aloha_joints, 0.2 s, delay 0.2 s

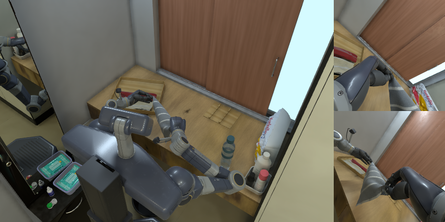R joints 26 66 -67 134 29 -80 52, 395 42 1093, 40 35 -84, 67 51 54, 0, tips 17 46 121, 22 59 126, 4 55 124, -13 51 122, -28 53 109. L joints 29 23 15 97 68 -77 32, 540 312 1040, 47 -88 -9, -88 -48 7, 0, tips 10 -53 121, 19 -47 124, 4 -57 130, -13 -47 122, -28 -49 110. Torso joints 553. Base. Camera -413 -544 2235, 55 43 -72, 60 -80 -1
[0.513, 0.398, 0.267, 1.696, 1.192, -1.345, 0.551, 0.00, 0.010, -0.053, 0.121, 0.019, -0.047, 0.124, 0.004, -0.057, 0.130, -0.013, -0.047, 0.122, -0.028, -0.049, 0.110, 0.447, 1.153, -1.171, 2.338, 0.502, -1.403, 0.899, 0.00, 0.017, 0.046, 0.121, 0.022, 0.059, 0.126, 0.004, 0.055, 0.124, -0.013, 0.051, 0.122, -0.028, 0.053, 0.109, 0.553, 0.000, 0.000, 0.000]

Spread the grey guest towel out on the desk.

[0.543, 0.392, 0.273, 1.751, 1.164, -1.350, 0.458, 0.00, 0.018, -0.069, 0.113, 0.019, -0.037, 0.120, 0.005, -0.041, 0.122, -0.013, -0.047, 0.122, -0.028, -0.049, 0.110, 0.335, 1.131, -1.266, 2.356, 0.347, -1.541, 1.011, 0.00, 0.018, 0.061, 0.114, 0.020, 0.043, 0.120, 0.005, 0.050, 0.122, -0.013, 0.051, 0.122, -0.028, 0.053, 0.109, 0.553, 0.000, 0.000, 0.000]
